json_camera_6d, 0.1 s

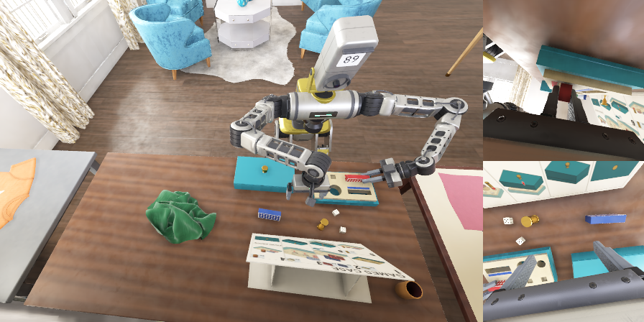R 235 130 797, 6 57 82, -100 2 6, 110. L 533 75 931, -82 28 50, -8 82 -57, 19. Base. Camera 1674, -6 -57 -82
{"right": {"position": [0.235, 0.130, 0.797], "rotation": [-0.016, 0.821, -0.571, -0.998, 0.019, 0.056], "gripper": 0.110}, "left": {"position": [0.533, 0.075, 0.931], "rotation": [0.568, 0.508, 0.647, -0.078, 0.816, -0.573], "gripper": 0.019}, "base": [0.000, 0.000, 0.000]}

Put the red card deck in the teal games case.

{"right": {"position": [0.235, 0.130, 0.797], "rotation": [-0.016, 0.821, -0.571, -0.998, 0.019, 0.056], "gripper": 0.110}, "left": {"position": [0.533, 0.075, 0.931], "rotation": [0.568, 0.509, 0.646, -0.078, 0.815, -0.574], "gripper": 0.029}, "base": [0.000, 0.000, 0.000]}
